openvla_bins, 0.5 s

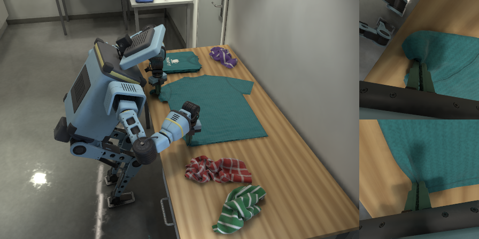R 48 113 1570, -3 77 64, 98 -11 18, 2. L -135 -176 1889, -1 77 64, 76 -41 50, 4. Base. Camera 1893, 0 -77 -64

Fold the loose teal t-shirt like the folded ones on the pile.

138 114 120 126 120 138 9 150 94 106 126 150 147 9 128 128 128
